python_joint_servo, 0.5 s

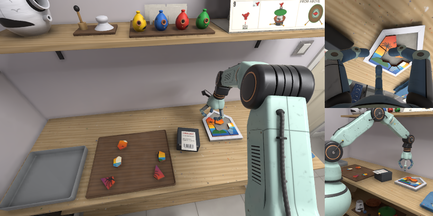R joints 17 40 78 5 55 71, 553 -161 109, 0 4 -100, -1 -100 -4, 48, tips 0 -32 134, 28 16 136, -28 16 136. Torso joints 266. Base. Head -8 45. Camera 54 198 717, 70 -10 -71, -14 -99 0
arm.servo_j([0.290, 0.696, 1.364, 0.094, 0.952, 1.233])
arm.gripper.move(0.048)
arm.move_thumb(0.000, -0.032, 0.134)
arm.move_index(0.028, 0.016, 0.136)
arm.move_middle(-0.028, 0.016, 0.136)
torso.move(0.266)
base.move(0.000, 0.000, 0.000)
head.move(-0.139, 0.786)

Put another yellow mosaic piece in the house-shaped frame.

arm.servo_j([0.090, 0.450, 1.726, 0.052, 0.828, 1.494])
arm.gripper.move(0.050)
arm.move_thumb(0.000, -0.034, 0.134)
arm.move_index(0.029, 0.017, 0.134)
arm.move_middle(-0.029, 0.017, 0.134)
